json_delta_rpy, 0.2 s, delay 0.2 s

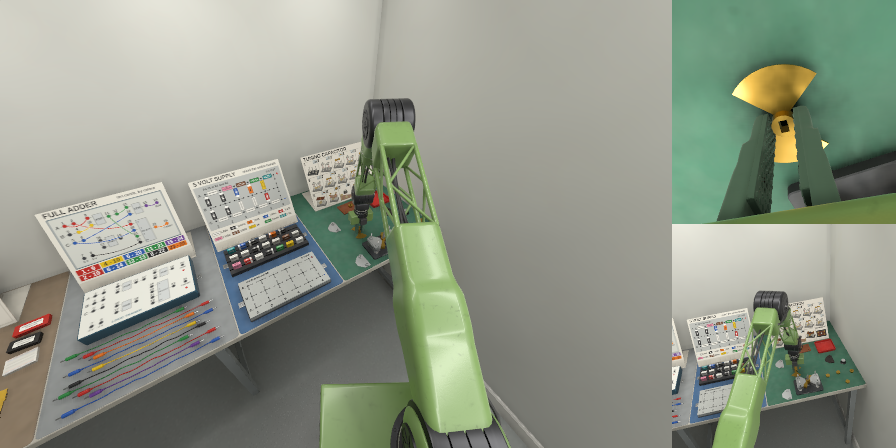R 918 57 6, 1 0 -100, 30 -95 0, 17. Base. Head -1 44. Camera 24 193 919, 72 -1 -69, -2 -100 0

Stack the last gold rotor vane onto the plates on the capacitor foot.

{"arm": {"position": {"x": -10.3, "y": -10.9, "z": 44.3}, "rotation": {"roll": 0.0, "pitch": -0.1, "yaw": -12.0}, "grip": 0.09}}
